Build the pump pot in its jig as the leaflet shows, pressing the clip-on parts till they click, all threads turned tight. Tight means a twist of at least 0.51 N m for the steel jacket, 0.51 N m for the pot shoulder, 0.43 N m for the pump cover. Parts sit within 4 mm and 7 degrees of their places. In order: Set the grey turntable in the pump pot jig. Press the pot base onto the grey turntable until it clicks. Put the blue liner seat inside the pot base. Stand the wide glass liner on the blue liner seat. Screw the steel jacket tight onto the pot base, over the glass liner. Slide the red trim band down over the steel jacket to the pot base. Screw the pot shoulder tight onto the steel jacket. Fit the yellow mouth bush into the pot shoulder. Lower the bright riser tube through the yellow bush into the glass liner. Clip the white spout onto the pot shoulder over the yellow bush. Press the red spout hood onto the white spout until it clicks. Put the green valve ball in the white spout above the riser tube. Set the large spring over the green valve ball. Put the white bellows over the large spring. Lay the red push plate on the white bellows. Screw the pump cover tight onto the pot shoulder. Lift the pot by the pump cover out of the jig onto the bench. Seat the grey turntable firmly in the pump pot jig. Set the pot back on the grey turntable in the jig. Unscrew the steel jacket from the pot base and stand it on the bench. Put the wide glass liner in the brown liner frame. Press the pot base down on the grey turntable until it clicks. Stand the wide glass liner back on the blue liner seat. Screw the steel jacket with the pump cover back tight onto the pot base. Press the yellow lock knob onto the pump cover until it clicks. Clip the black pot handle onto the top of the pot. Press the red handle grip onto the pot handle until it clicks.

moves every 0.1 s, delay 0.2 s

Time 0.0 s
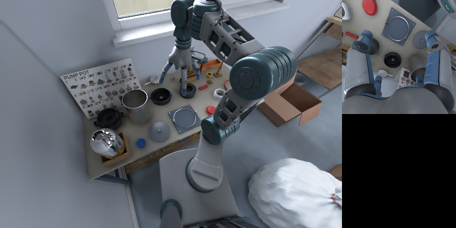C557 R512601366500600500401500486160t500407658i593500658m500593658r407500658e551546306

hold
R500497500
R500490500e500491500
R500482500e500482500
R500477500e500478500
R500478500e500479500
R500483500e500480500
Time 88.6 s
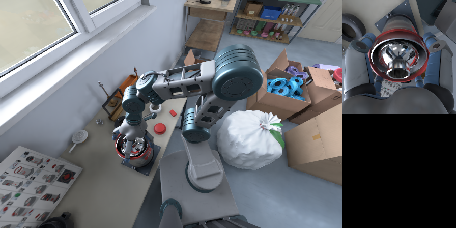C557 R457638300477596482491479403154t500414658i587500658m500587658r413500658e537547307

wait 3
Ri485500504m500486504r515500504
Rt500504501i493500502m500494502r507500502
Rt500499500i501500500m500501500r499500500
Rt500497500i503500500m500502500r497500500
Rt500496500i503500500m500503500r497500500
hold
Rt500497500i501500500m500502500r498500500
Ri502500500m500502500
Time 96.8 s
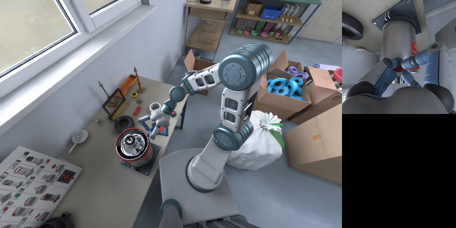C557 R473645312444571457504450413001t500501657i521500624m500521624r479500625e548550317

hold
hold
R500498500
R500497500
hold
R500498500
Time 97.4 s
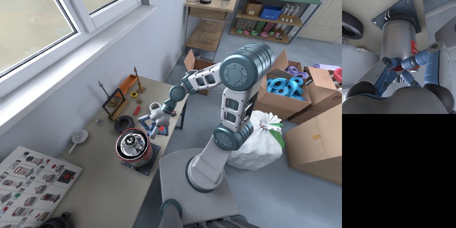C557 R472644312444571457504450413002t500500657i521500624m500521624r479500625e549549316

hold
hold
hold
hold
R500504499
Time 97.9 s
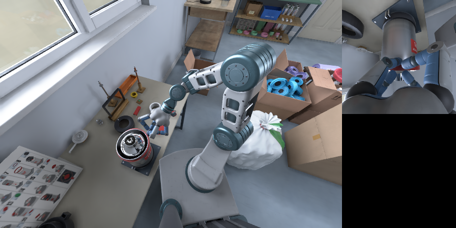C557 R473644312444571457504450413002t500500657i521500624m500521624r479500625e549549316

R500508499
R500514500
R500519500
R500524500
R500526500
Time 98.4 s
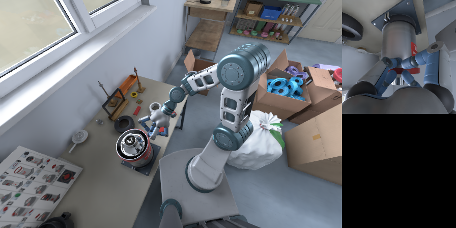C557 R472649312444571456504450413002t500500657i521500624m500521624r479500625e546551319

R500528500
R500529500
R500529500t500500501
R500529500
R500528500
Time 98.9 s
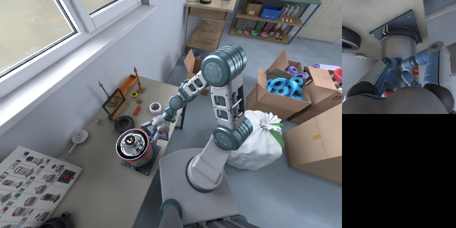C557 R472664312444570456505450414002t500500657i521500624m500521624r479500625e537558329

R500526500
R500524500
R500521500
R500516500
R500512500
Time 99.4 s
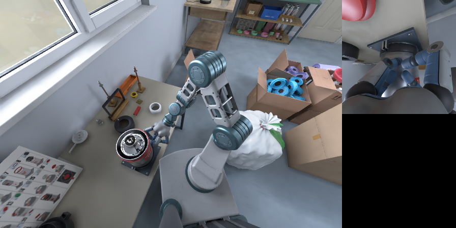C557 R473678312444570456505450414002t500500658i521500624m500521624r479500625e529567337

R500508500
R501505501
R503503503
R505503504t500499500
R506501505
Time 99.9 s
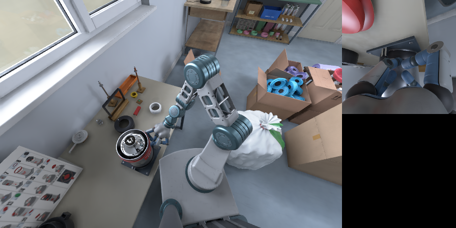C557 R473682312444571456504450413002t500500658i521500624m500521624r479500625e528571340

R507499505
R505499504
hold
hold
hold
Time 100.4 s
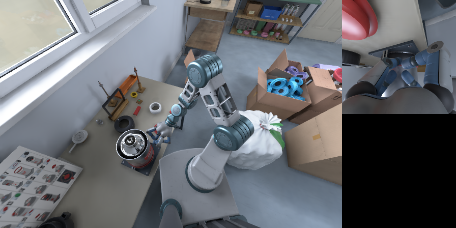C557 R476682314444571457504450413002t500500658i521500624m500521624r479500625e531571341

hold
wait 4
R500489500
R500478500
R499474498
R496477496
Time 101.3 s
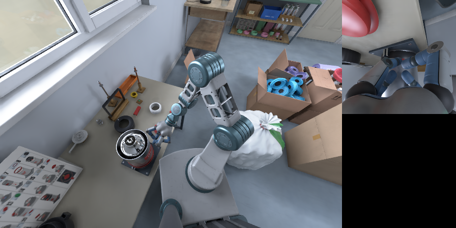C557 R476678314444571457504450413002t500500658i521500624m500521624r479500625e533567338

R492489494
R491501493
R494504496
hold
hold
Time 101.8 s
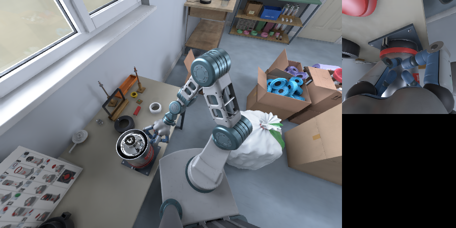C557 R473673312444571456504450413002t500500658i521500624m500521624r479500625e533563334

hold
R500502500
R500505500
R500506500
R500506500
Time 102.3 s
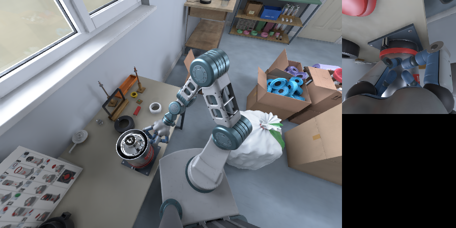C557 R472674312444571457504450413002t500500658i521500624m500521624r479500625e531564335

R500505500
R500506500
R500506500
R500505500
R500503500
